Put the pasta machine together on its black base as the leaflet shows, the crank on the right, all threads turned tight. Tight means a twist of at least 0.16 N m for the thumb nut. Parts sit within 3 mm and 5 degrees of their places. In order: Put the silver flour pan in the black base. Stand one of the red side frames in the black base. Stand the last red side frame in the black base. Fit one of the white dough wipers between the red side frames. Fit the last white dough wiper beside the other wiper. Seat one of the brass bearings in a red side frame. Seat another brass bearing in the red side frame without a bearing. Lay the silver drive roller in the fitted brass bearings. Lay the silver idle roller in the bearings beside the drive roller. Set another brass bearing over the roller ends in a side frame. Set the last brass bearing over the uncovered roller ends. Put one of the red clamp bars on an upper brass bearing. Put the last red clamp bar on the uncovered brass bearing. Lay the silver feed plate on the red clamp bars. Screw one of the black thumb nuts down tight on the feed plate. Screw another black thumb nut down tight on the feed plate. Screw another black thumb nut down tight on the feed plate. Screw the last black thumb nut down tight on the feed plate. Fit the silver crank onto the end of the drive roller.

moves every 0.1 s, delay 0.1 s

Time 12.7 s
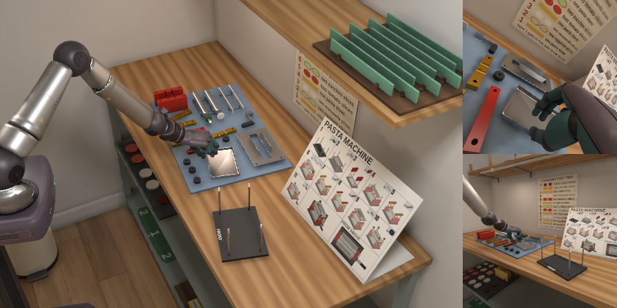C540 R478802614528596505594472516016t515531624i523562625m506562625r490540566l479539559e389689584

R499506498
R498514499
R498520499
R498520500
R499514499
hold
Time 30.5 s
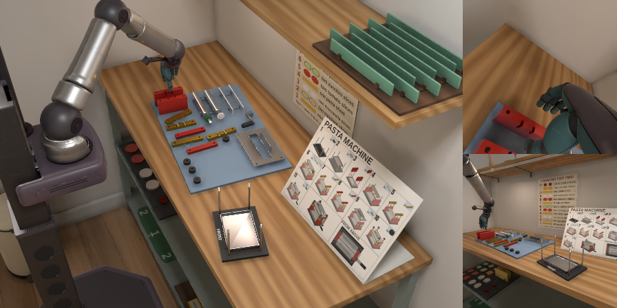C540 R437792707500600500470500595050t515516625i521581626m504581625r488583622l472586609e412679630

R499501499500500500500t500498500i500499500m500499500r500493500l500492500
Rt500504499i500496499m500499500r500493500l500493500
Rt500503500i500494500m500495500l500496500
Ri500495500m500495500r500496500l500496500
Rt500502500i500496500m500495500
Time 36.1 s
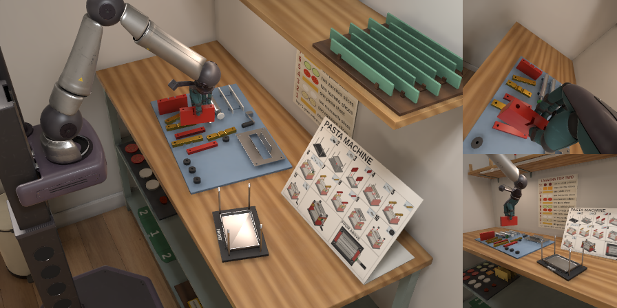C540 R473763621498600502475497597016t515530624i521560626m504561625r487561621l472559609e419654587

R526494434500502500500e519507485
R526495435
R525497435
R526498435500501500500
R526499434500501501500
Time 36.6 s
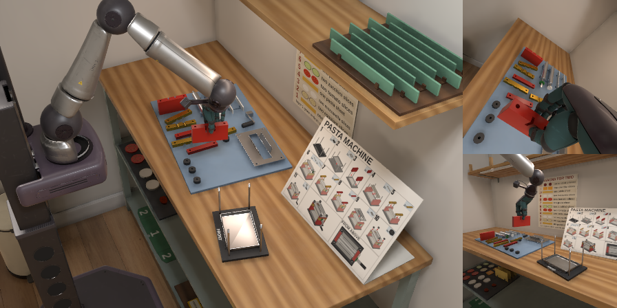C540 R484761595498600502477497597016t515530624i521560626m504561625r487561621l472559609e428658580

R526499435e529519479
R525500435500501501500e529521478
R525502436500502500500e529523476
R524505437e529526472
R522510443e528527472
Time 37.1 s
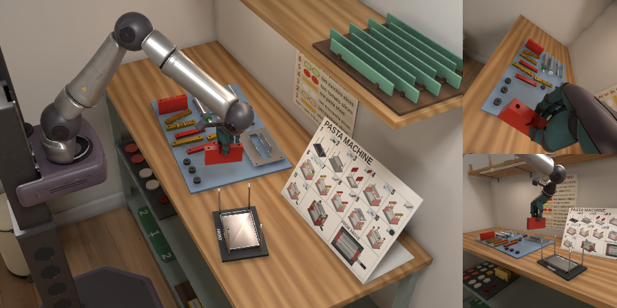C540 R496762568497600503479496598016t515530624i521560626m504561625r487561621l472559609e440666570

R515517458
R509520475
R503516490500500500500
Rm500498500r501498499l499499500
hold
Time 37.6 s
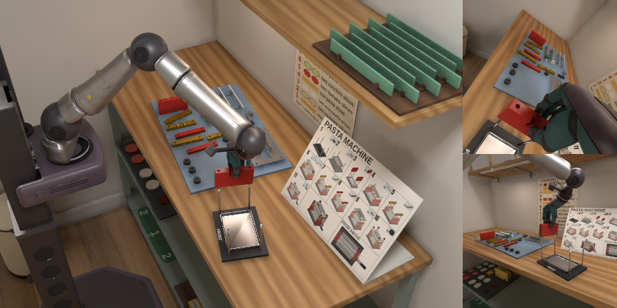C540 R501769554497600503479496598016t515530624i521560626m504561625r487561621l472559609e447674564

hold
Rt500512497m500498499l500499500
hold
R498498501
R498498502t500511497i499492497r500499500l501499500
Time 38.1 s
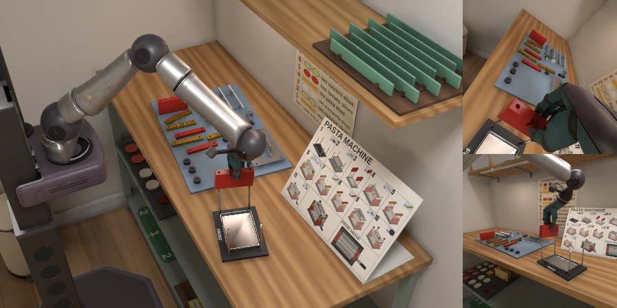C540 R501769554497600503479496598016t515530624i521560626m504561626r488561621l471558609e447674564

hold
Rm500499499
hold
hold
R499499500500501499500t501513496i500491497m500498499
Rt501514496r500498499
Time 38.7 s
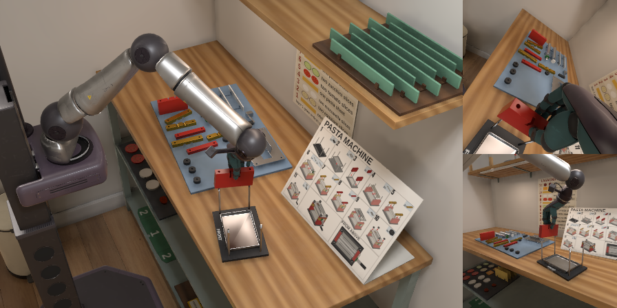C540 R501769555497600503479496598016t515530624i521560626m504561625r488561621l472557609e447673564

R498499501501502498500
R498499501501501497500
R498499501501501497500t500514496m500498500l499500500
R499500500501501497500
R499500500
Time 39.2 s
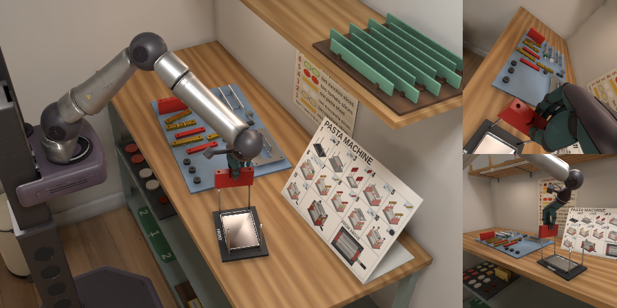C540 R501769555500600504481496598016t516530624i521560626m504561626r488561621l471557609e446672564

R499502500500501498500
R499504500500501499500t500513496r500499500l501500500
R499507500t500512496l502499500
R499511500t500512497
R499514500499500499500i500492498
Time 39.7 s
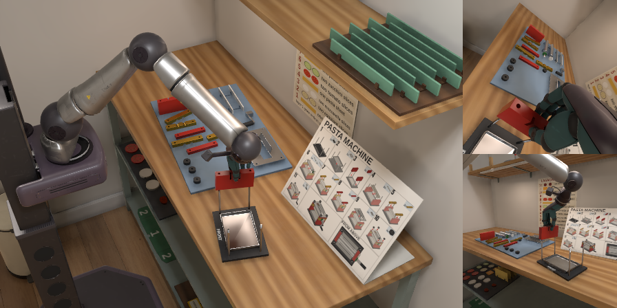C540 R501772555502600505482496598016t516530624i521560626m504561626r488561621l472557609e446673564

R498511500i500492497
hold
Rt500511497m500499499l499500500
Rt500510497i499493498
R499498500
Rt500512497i499492498r500498499
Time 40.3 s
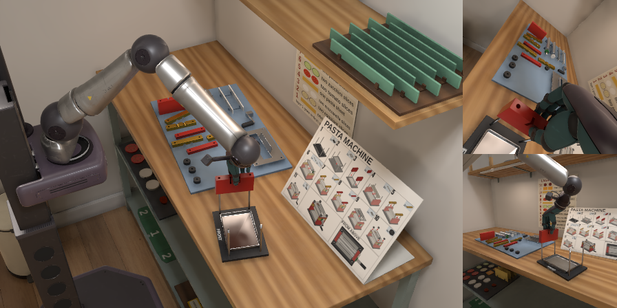C540 R501775555503600504482497598016t515530624i521561626m504562626r488561621l472557609e447674564

R498501501499500499500t500513496i500491497
R497507502497500497500i500490497m500497499l500499500
R496518502497500496500m500497500e503503507
R497530502497500497500i499491497
R498541501
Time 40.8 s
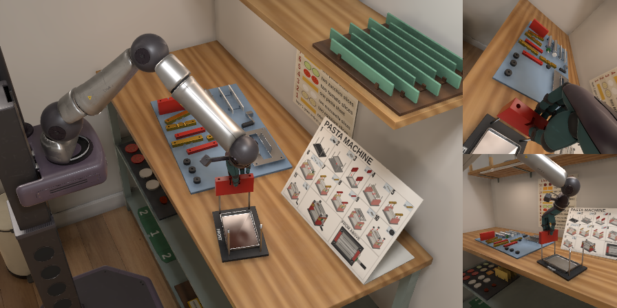C540 R501779556506600501482500598016t515530624i521560626m504561626r488561621l472556610e448675565

R498547500t500511497i500492497m500498499
R498546499m500499499r500499499
R498539500t500510498i500493498l501500500
R498527500e511519498
R499514500t501511497r500501500
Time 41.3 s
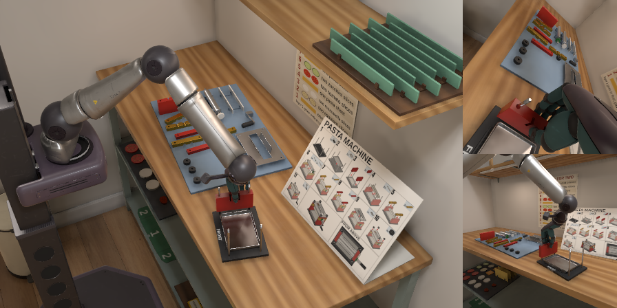C540 R501797556506600500482501598016t515530625i522560626m504561626r488561620l472556610e454684563

hold
R499500500t500509498i499493498m500499500l499500500
Rr500501501
hold
Rt500506498i500495498
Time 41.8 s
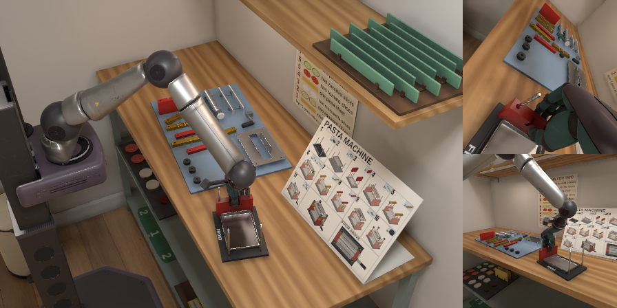C540 R501799556506600500482501598016t515530625i521560626m504561626r488562621l472556609e455685563

Rt500502500i500498500r500500499
Rt500499500i500501500m500501500l500501500
Rt500497500i500503500m500504500r500503500l500503500
Rt500495500i500505500m500506500r500505500l501504500
Rt500493499i500510499m500508499r500508501l500513500
Rt500496499i500508499r500505501l500511500
Rt500499500i500504500l500509500
Rt500501500l500505500
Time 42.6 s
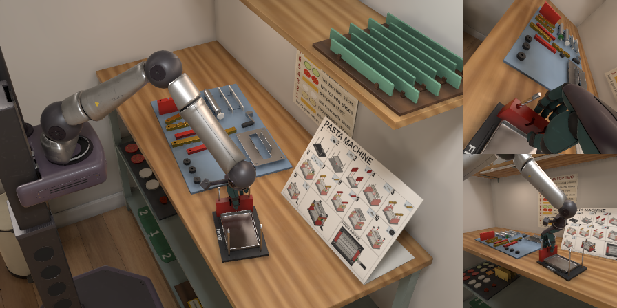C540 R501800556506600500482501598033t515522624i521571625m504570625r488570622l473569609e455685564

hold
R499498500
R499492500
R499484500
R499468500
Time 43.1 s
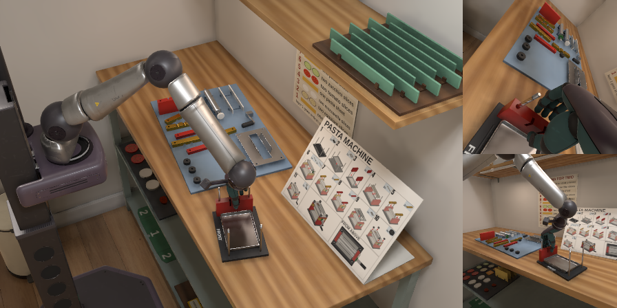C540 R501798556506600500482501598033t515523624i521570626m504571625r488571622l473572610e454684564

R498454502
R494447512e478467513
R488450525e474466519
R481464542500499501500e474469526
R476480554500498501500e475474528
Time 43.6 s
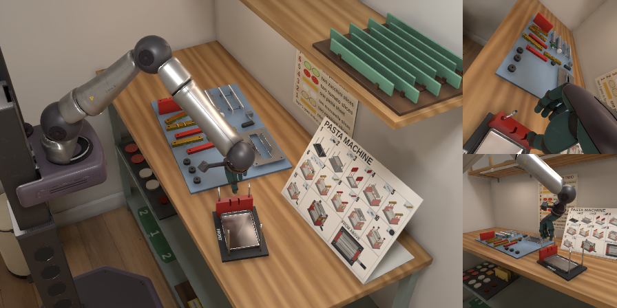C540 R499781560506600500482501598033t515523624i521570626m504571625r488571622l473572610e445671569

R473491562e476478529
R472496565500498501500e477481528
R471498566500498501500e477483526
R471499566e478485525
R471500565501498501500e478488524
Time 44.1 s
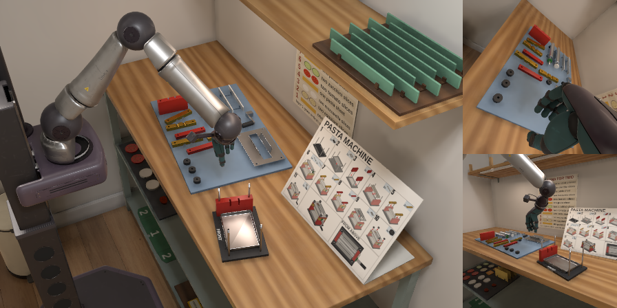C540 R489777583505600500480501598033t515523624i521570626m504571625r488571622l473572610e437664578

R471500565
R472501565500498501500
R472501565500498501500
R472502565500498501500
R472503565e485498523
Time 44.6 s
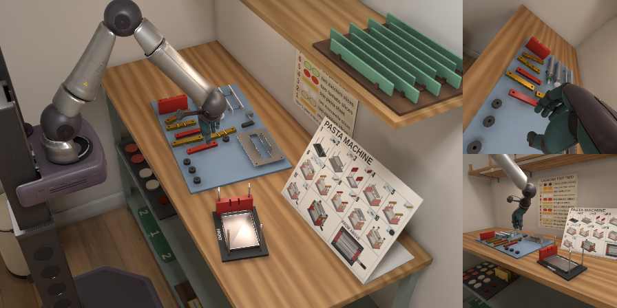C540 R476778613504600500477501597033t515523624i521570626m504571625r488571622l473572610e426659589

R472504564500498501500e486500525
R471505565e488502525
R472507564500498501500e490504524
R472507564e491506524
R472508564501498501500e491508526
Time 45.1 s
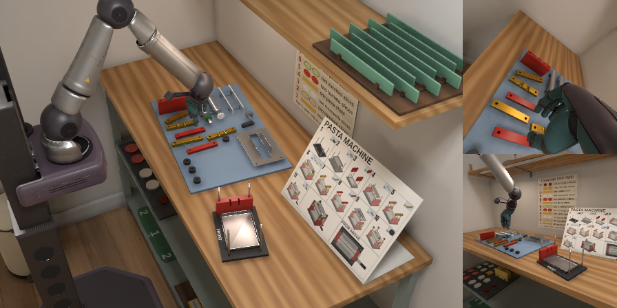C540 R465780640502600500474501597033t515523624i521570626m504571625r488571622l473572610e421660599

R472508564e491510527
R472508564501498501500
R472508564
R472508563500498500500
R472509563500498500500e490517532
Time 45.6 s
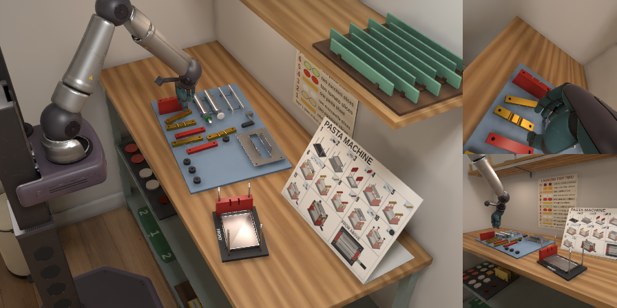C540 R453784667501600500472500596033t515523624i521570626m504571625r488571622l473572610e417665610

R473510562e490520533
R474513559501499501500e491523533
R480517546501499501500
R486519530
R494515514
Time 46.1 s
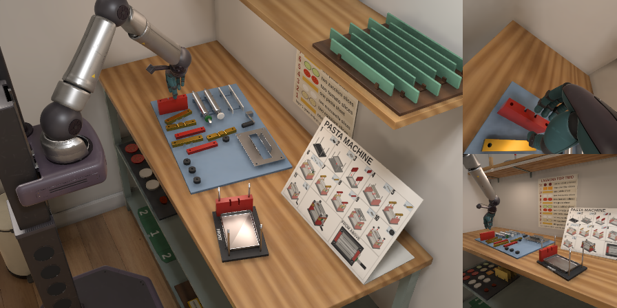C540 R442790691499600500470500595033t515523624i521570626m504571625r488571622l473572610e414673623

hold
R499502500
hold
hold
hold
hold
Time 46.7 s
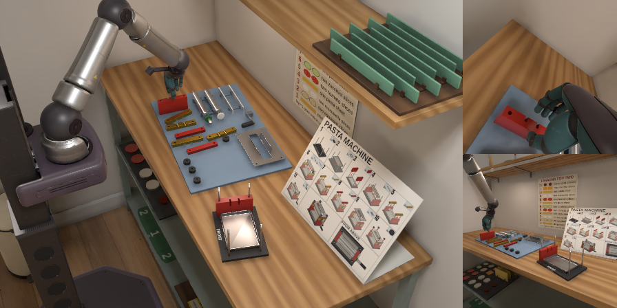C540 R441793693499600500470500595033t515523624i521570626m504571625r488571622l473572610e415675624

R500499497
hold
hold
R500499498
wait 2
R500507499
R500514499
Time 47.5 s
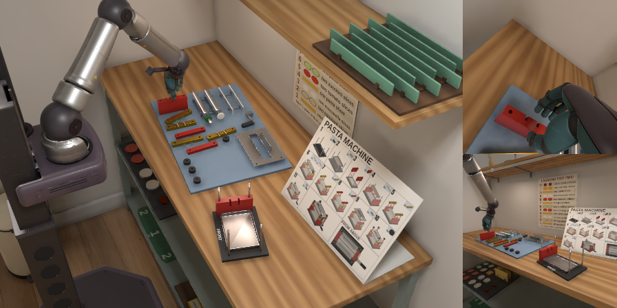C540 R442793693499600500470500595033t515523624i521570626m504571625r488571622l473572610e415675624

R499520499
R499520498500500499500
R500514498
hold
hold
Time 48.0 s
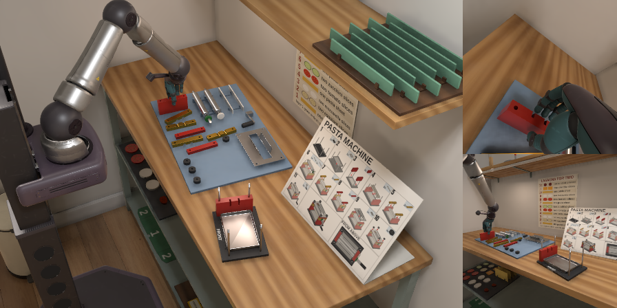C540 R442800693500600500470500595033t515523624i521570626m504571625r488571622l473572610e418679625

hold
R499499499
hold
Rt500511500i500494500m500489500r500495500l500490500
hold
Rt500505500i500493500m500495500r500494500l500495499
Rm500499500r500493500l500496499
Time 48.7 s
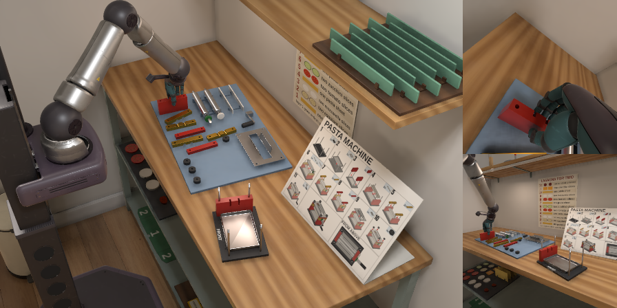C540 R442800693500600500470500595019t515531625i521565626m504563626r488566622l472564610e418679625

Rt500507498i500496499m500497499r500493500l500496500
Rt501515495i499494497m500495498r500498499
Rt502521493i499491497m500495498r500497499
Rt501519493r500497499
R499495499t501519494i500490497m501494498l500498500
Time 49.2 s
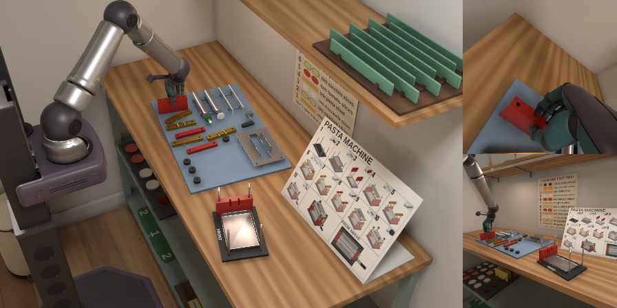C540 R442800693500600500470500595015t516532624i521563625m504562625r487561622l472560609e418679625

R499489499t500518494
R499477499
R500463499e484480493
R500455498e481477491
R500457498e482479491
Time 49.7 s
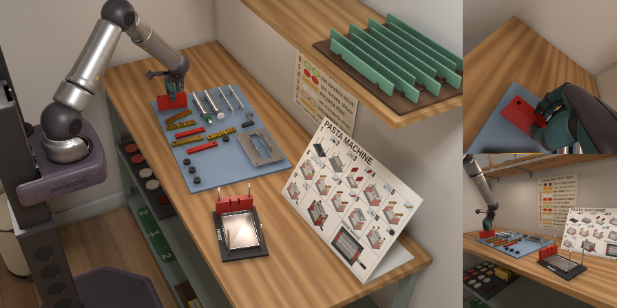C540 R442793693500600500470500595015t517533624i521563625m504562625r487561622l472559610e414674623

R499468499e487485493
R500481499t499517494l501500500
hold
hold
hold
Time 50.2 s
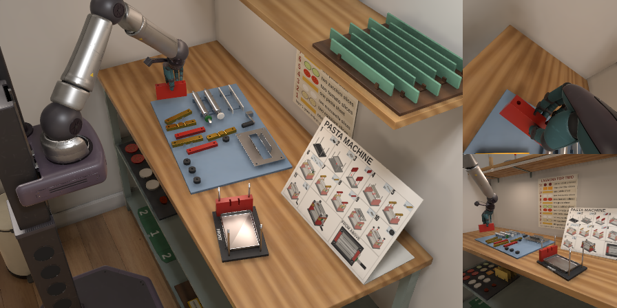C540 R442783693500600500470500595015t517533624i521563625m504562625r487561622l473559610e411670621

R503496488
R507494477
R513490459t498517494i500490497r501497499l499499499
R518487447e507483475
R521484438501500501500e507481471
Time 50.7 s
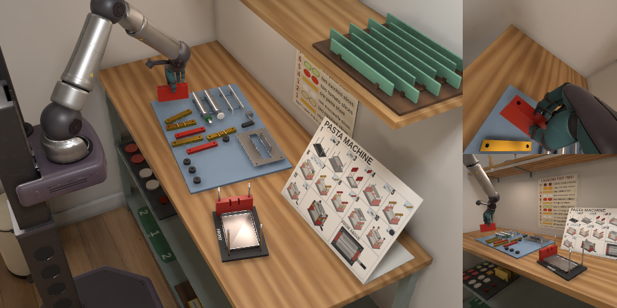C540 R445781683500600500470500595015t516533624i521563625m504562625r488561622l472559609e413666615

R523484435
R523484434500501501500
R523484434
R522484433
R523483433500500501500t497517494l501500500e504489473
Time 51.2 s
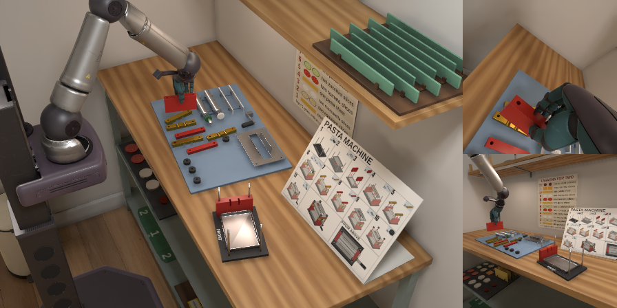C540 R455775656500600501471499596015t516533624i522563625m504562625r488561622l472559609e416658602

R523484433e504491475
R523484434e504493477
R523484434500501501500e505494477
R523484433e506495478
R523485433e508497479
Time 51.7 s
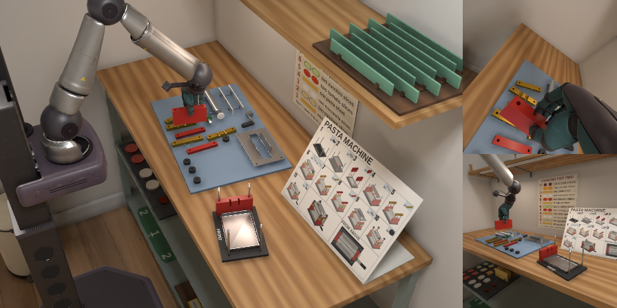C540 R464769632499600501471498596015t516532624i522563625m504562625r488561622l473559609e417655594

R523486433e511499480
R523487433e513501481
R523488433501500500500e515503482
R523489433
R523490433501501501500t496516494i499491497l501500500
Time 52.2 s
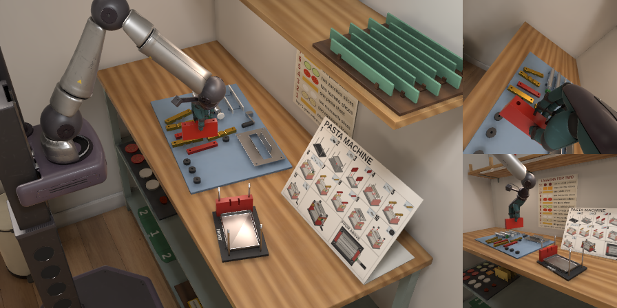C540 R476764602498600502472497596015t516532624i522563625m504562625r488561622l473559609e423655584

R523492432
R523493432
R523494432t498518494e525515479
R523495433e527518479
R523497433
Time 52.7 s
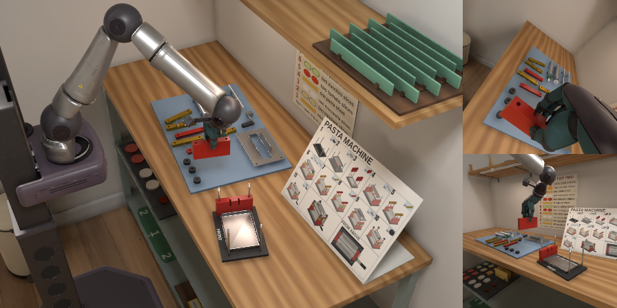C540 R486761575497600503472497596015t515532624i521562625m504562625r488561622l474560609e432660575

R523498433500501500500m500494497l499500500
R523499433
R523499432
R523499433e527530465
R523499433500500501500e527535463
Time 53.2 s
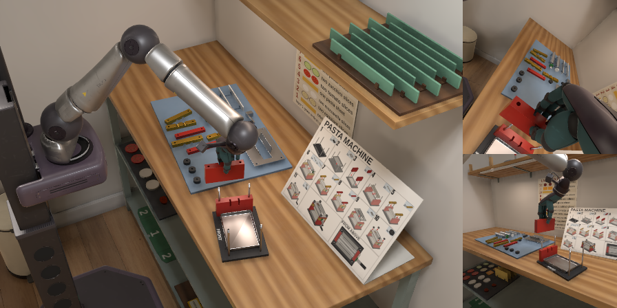C540 R496761547497600503473496596015t515532624i521562625m504562625r488561622l473560609e444670561

R523500434e525538460
R522501434e522541455
R522504435500501500500e519546452
R520508439
R515516454
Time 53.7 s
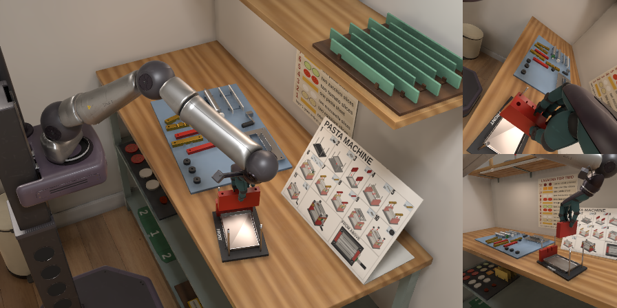C540 R506763520496600504474495596015t515532624i521562625m504562625r488561622l473560609e453688543

R509520472
R503516488
R500508497500500499500
hold
hold
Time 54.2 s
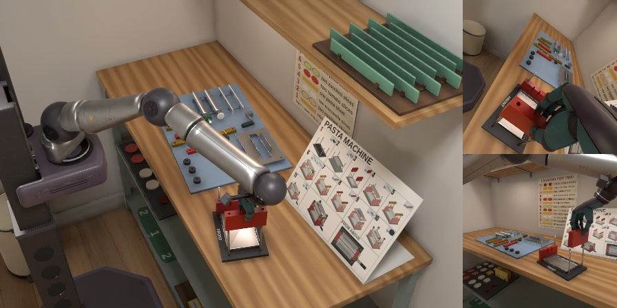C540 R509769512496600504474495596015t515532624i521562625m504562625r488561622l473560609e455696536

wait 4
R498498502
hold
R498498502
hold
hold
R498499501500501500500
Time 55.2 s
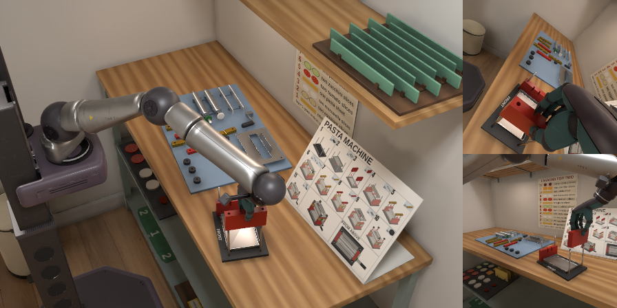C540 R509769513496600504474495596015t515532624i521562625m504562625r488561622l473560609e455696537

R498500501500502500500
R498502502
R499503502499502500500
R499505501
R499507501
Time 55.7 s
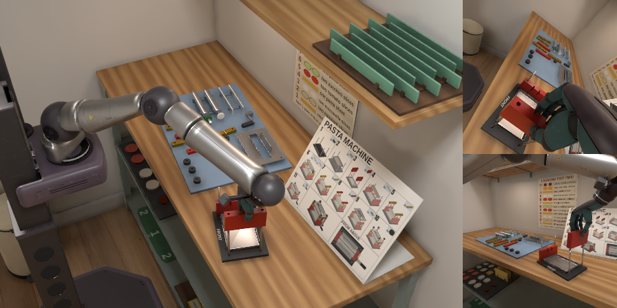C540 R509770513496600503476496597015t515532624i521562625m504562625r488561622l473560609e455695537

R498511500
R498514501500500499500
R498511501
hold
hold
